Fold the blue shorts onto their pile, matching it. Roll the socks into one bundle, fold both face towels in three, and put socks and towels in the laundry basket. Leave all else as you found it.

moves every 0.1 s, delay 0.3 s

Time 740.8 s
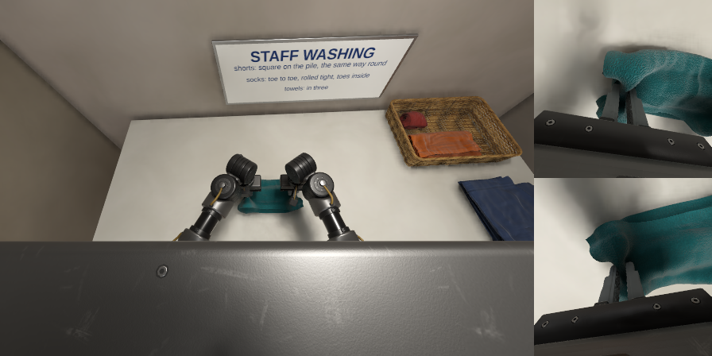C563 R527692330500600505400500496012e558644257 L482692328500600505600500503013e446644257 E500563

R502483508502497500500 L502483504502498501500
R501484509502497501500 L502484505502497501500
R501484510502497500500 L502483505502497501500
R501483511502496500500 L502483505502496500500
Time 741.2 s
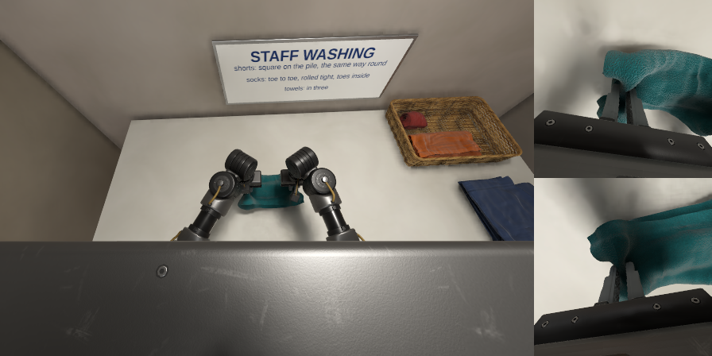C563 R527686333500600508400501493012e556644258 L483686330500600508600500505013e446644259 E500563

R502483511502496500500 L503483505502496500500
R502482512502496500500 L503483506502496500500
R502483512502496500500 L503483507502496500500
R502483513502496500500 L503483507502495500500
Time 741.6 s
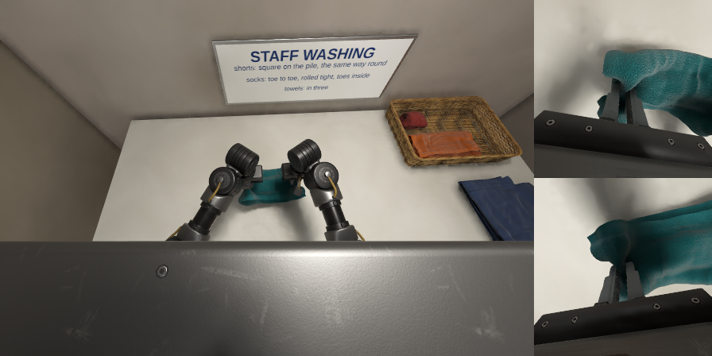C563 R528679336499599511401500489012e554643261 L484679331499599510600500510013e446643261 E500563

R502483514503496501500 L504483507502495501500
R503483515503495501500 L504483507503495501500e497496514
R503482515503495500500e500496512 L504482507503495501500e497496514
R503482516502495500500e503496514 L504483507503495500500e499496513
